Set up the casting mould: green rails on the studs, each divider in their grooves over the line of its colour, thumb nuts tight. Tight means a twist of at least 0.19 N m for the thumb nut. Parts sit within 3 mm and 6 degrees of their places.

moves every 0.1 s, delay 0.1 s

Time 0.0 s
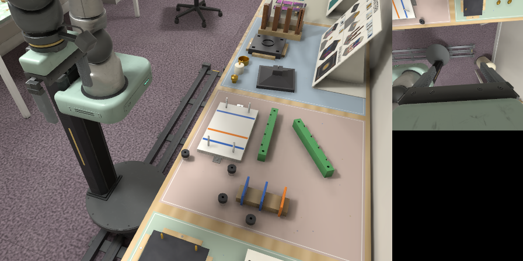C545 R437604379500600500468500405110e426537469

hold
R503501501
R508503503500502500496
R516507505500504500500
R525511508500505500495
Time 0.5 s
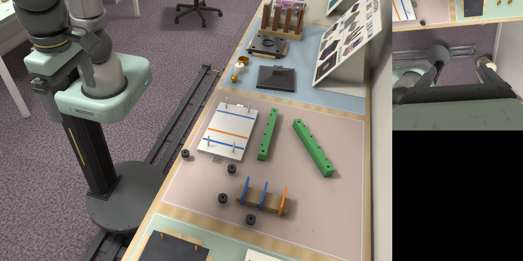C545 R439605380500600500466500406106e426537469

R536514511500506500500
R544517514500508500495
R550520515500510500500
R552521517500510500495
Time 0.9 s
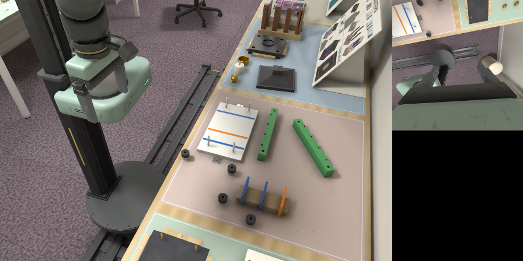C545 R456612385500600500456500410096e428537470

R553521517500510500500
R553521517500510499495
R553522516500511499500
R552521517500511500495
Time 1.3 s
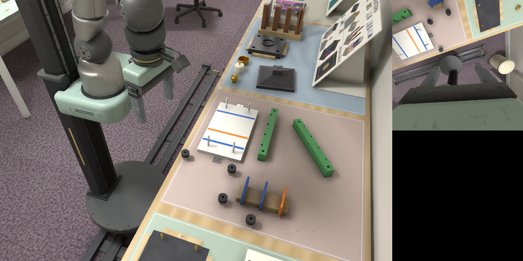C545 R480622393500600500442500418086e436539470

R553521517500510500500
R553521517500510499495
R553521517500510499500
R552521516500510500495e537515502
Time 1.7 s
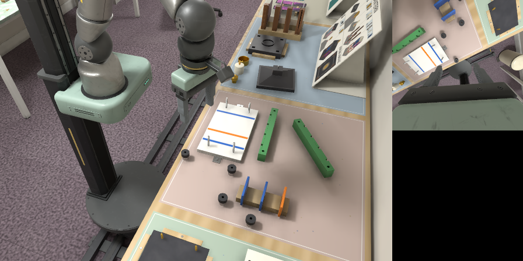C545 R503631401500600500430500429076e449543469

R553521516500510500500e538518503
R553522517500510499495e536520503
R552522517500510499500
R552521517500510500495
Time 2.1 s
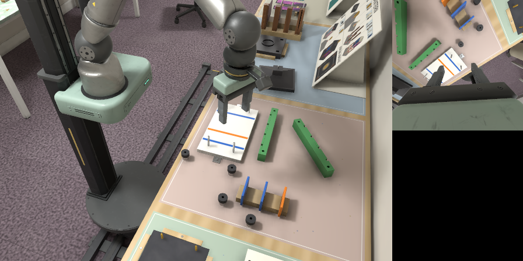C545 R529642409500600500418500442066e470553470

R553521516500510500500
R553521516500510499495
R552521516500511499500
R552521517500511499495
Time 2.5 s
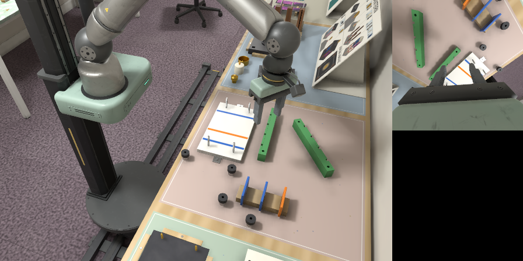C545 R552651417500600500410500456056e485566471

R552522517500510499500
R552522516499510500497
R548522515500509500500
R541523513500507499500
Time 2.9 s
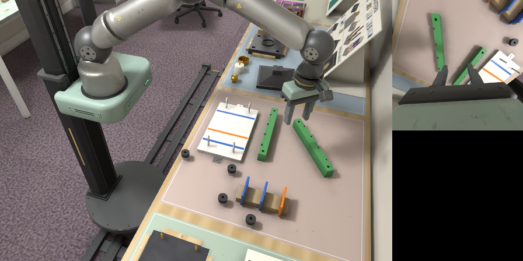C545 R573660424499600500405499469048e496580470

R531521509500506499500
R522518506500504499500
R513513503500503499500
R506509501500501500497
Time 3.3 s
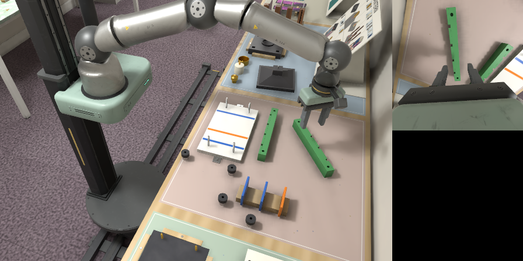C545 R585669428500600500403500477048e505598467

R502506500500500500497
R500504500
R500502500
R500501500
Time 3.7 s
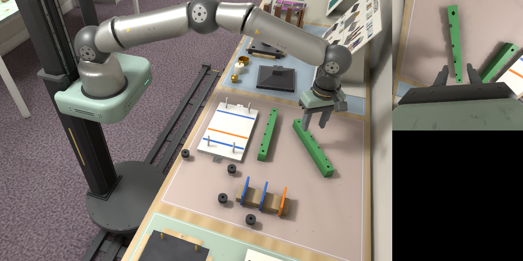C545 R586671428500600500403500477045e505600467

hold
hold
hold
R500501500
R500504500
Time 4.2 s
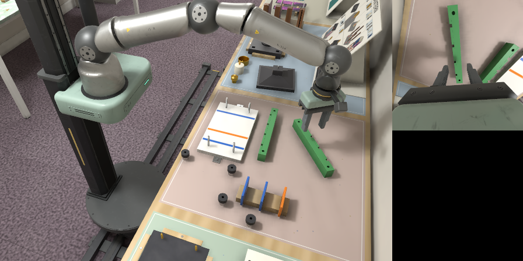C545 R586671428500600500403500477045e505600467

R500509500
R500516501
R500522501
R500525501
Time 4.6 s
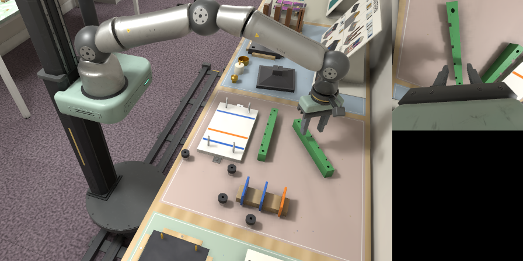C545 R586676428500600500403500477045e506601467

R500525500
R500519500
R500512500
R500506500
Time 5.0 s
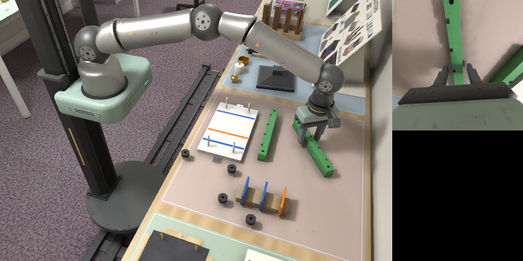C545 R586686428500600500403500477045e507605467

hold
hold
R500499500500500500460
R500499500500500500460
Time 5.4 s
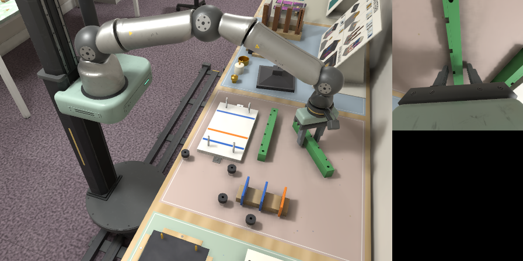C545 R586687428500600500403500477031e507606467

R500500500500500500469
hold
R500499500
R500497500
R500494500
R500488500
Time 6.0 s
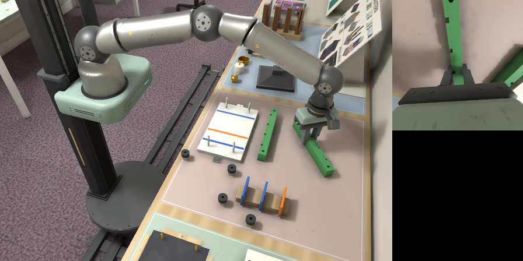C545 R586686428500600500403500477023e507606467

R500483500
R500478500
R499475500
R495474501500501500500e496484507
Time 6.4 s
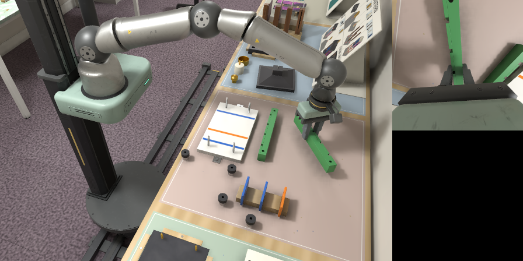C545 R586678428500600500403500477023e506601467

R489477504500503500500
R481481507500505500500
R472486510500507500500
R462492513499509500500
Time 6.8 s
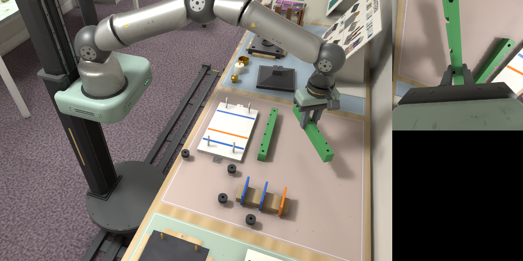C545 R581670430500600500402500481023e503592472

R454496516499511500500
R450498518500512501500
R448499518500512501500
R447500518500512501500
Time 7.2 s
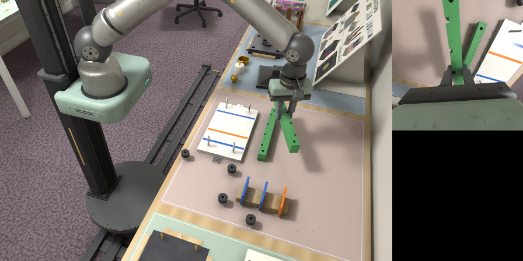C545 R562667436501600500400501498023e492573483

R447499518500513501500e471471520
R448500518500513501500e470473519
R449500518500512501500e469475515
R453501516500511501500e472479511
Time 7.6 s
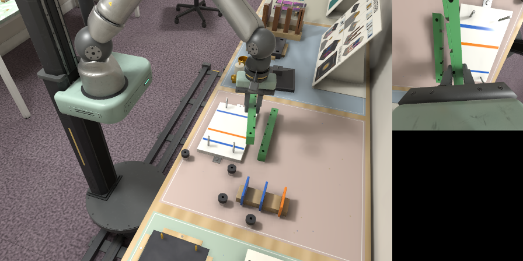C545 R539667444500600500401500517023e479559491

R460502514500510500500e476483508
R470503510500508500500
R479503507500505501500
R489504504500503501500
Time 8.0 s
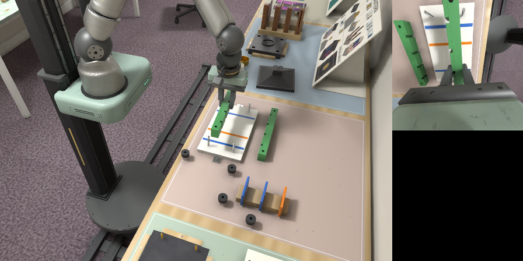C545 R520668451500600500405500532023e467551495

R496503502
R499502501
R500502500
R500502500
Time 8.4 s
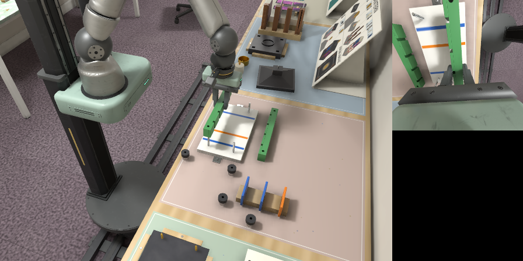C545 R518670451500600500406500534023e467551495

hold
hold
hold
R500500500
R500502500
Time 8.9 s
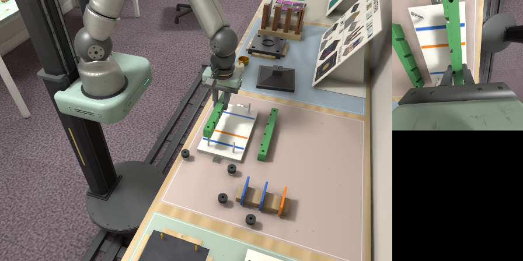C545 R518670451500600500406500534023e467551495

R500503500
R500504500
R500505500
R500505500
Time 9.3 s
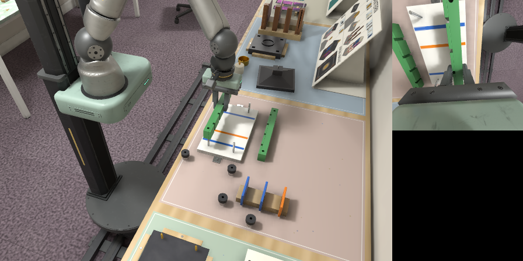C545 R518672452500600500406500534023e468551495

R500505500
R500505500
R500505500
R500505500
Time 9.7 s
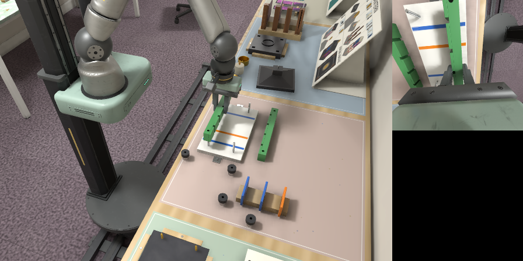C545 R518674451500600500406500534023e470552495

R500504500
R500504500
R500505500
R500505500
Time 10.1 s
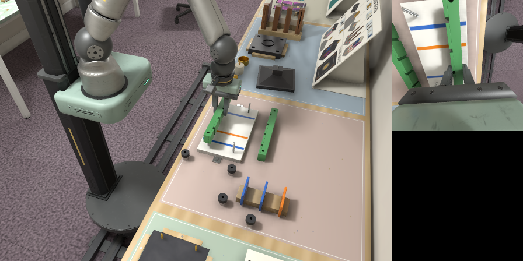C545 R518677451500600500406500534023e471553495

R500505500
R500505500
R500505500
R500504500
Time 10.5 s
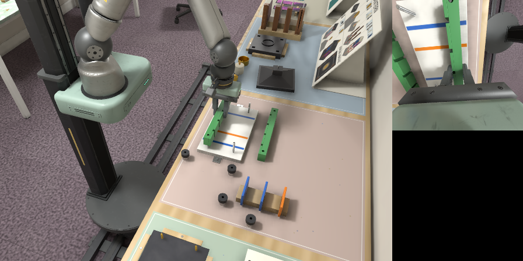C545 R518679452500600500406500534023e473555494

R500504500
R500505500
R500505500
R500505500
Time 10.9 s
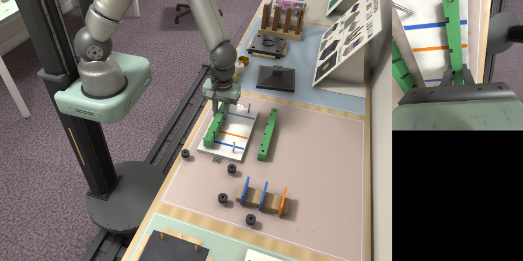C545 R518681452500600500406500534023e474555494

R500505500
R500504500
R500503500
hold
R500500500
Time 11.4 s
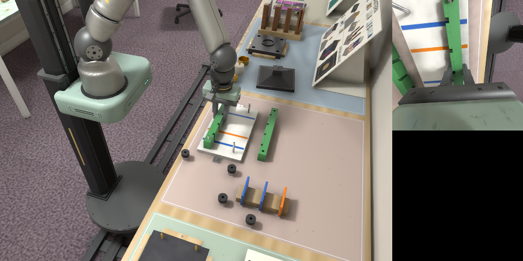C545 R518683452500600500406500534023e475556494

hold
hold
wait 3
R500500500500500500519
hold
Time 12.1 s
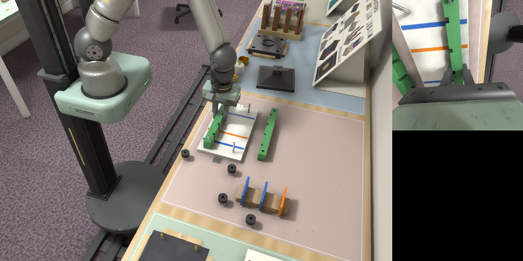C545 R518683452500600500406500534023e475556494

hold
hold
R500499500
R500497500
R500493500
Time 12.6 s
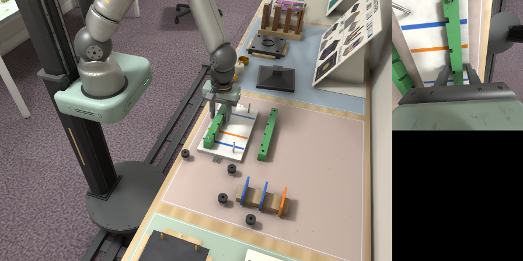C545 R518683452500600500406500534042e475556494

R500487500
R501483500
R504480499
R510479497
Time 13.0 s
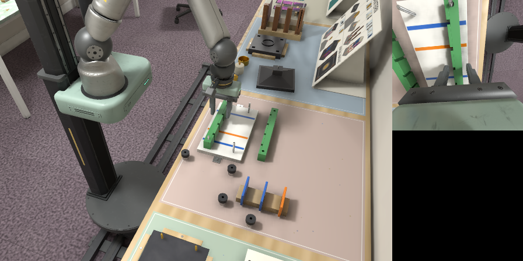C545 R518676451500600500406500534042e471553495

R518481495
R528485493500500500503
R539492491
R546497489500499500500
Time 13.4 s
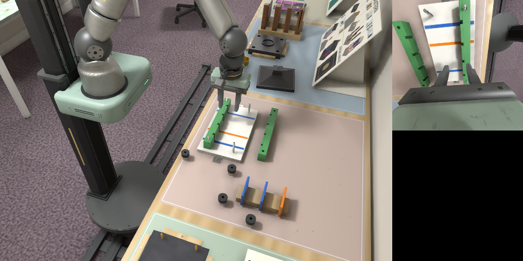C545 R526669450500600500406500534045e472554495

R549500488
R548503489
R542507490
R532510492
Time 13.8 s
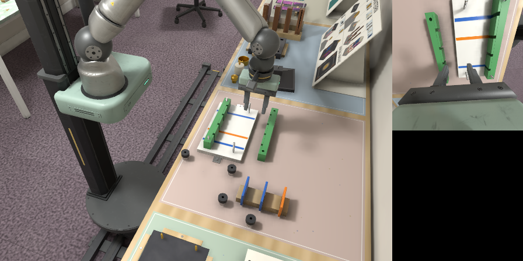C545 R549669444499600500406500533045e488568491

R522511495
R513510497
R506509498
R501507499
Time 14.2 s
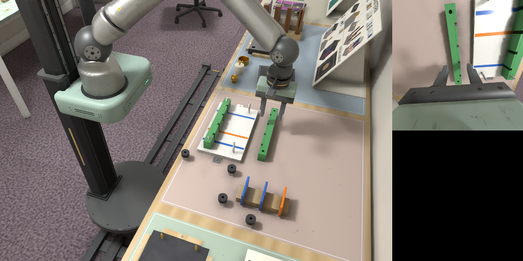C545 R558673442500600500406500533045e492573489

R500504500
R500503501
hold
R500501500
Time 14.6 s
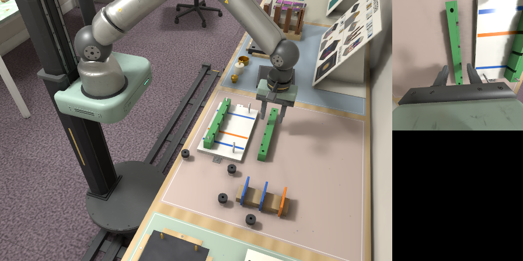C545 R558676442500600500406500533045e493574489

hold
hold
R500502500
R500506500
R500512500
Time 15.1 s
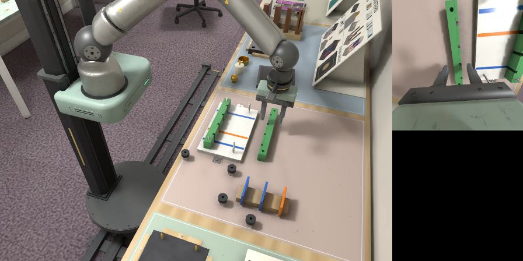C545 R558677442500600500406500533045e493574489

R500516499
R500517499
R500517500e507510501
R500513500
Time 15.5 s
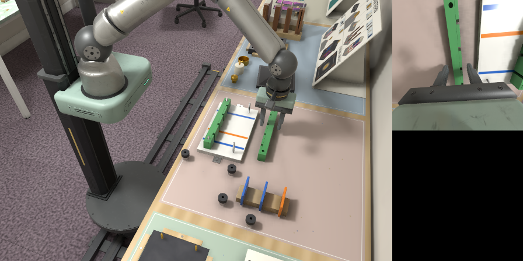C545 R558684442500600500406500533045e496578488

R500508500
R500504500
hold
hold
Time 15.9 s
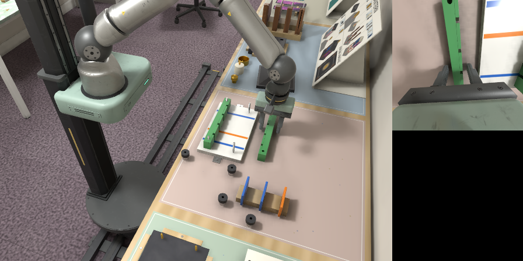C545 R558687442500600500406500533045e497580488

R500499500500500500460
R500499500500500500460
R500500500500500500460
hold
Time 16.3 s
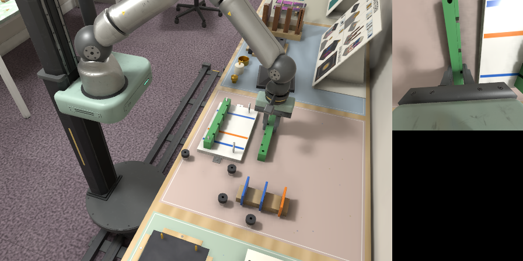C545 R558687442500600500406500533022e497580488

R500500500
R500498500
R500494500
R500488500
R500483500
R500478500
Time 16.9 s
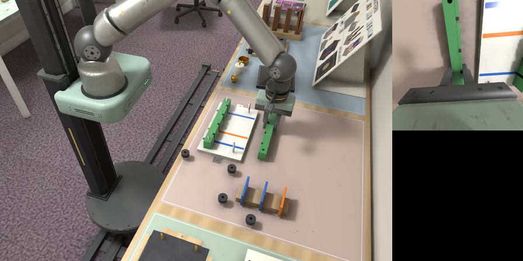C545 R558683442500600500406500533023e495577489

R499475500
R495475500
R490477501
R482481503
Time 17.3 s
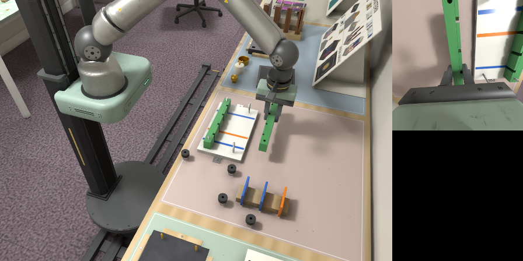C545 R557674442500600500406500533023e492573489

R473486504
R468493504
R467499504500501500500
R472502504
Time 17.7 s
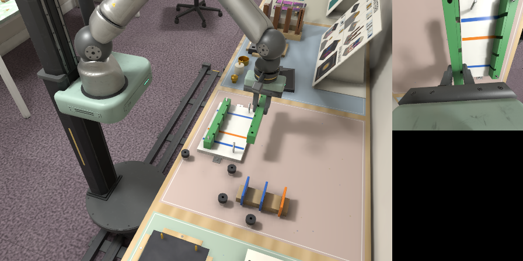C545 R545668444500600500406500533023e482562492

R479503503
R488503501
R495502500
R498502500
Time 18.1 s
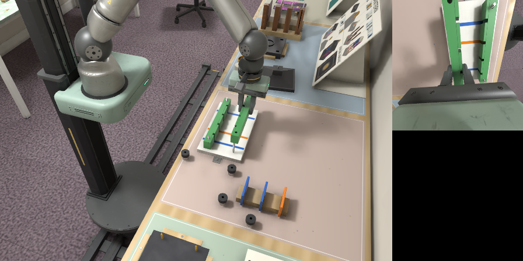C545 R537669445501600500406500534023e479559492

R500503500
hold
hold
hold
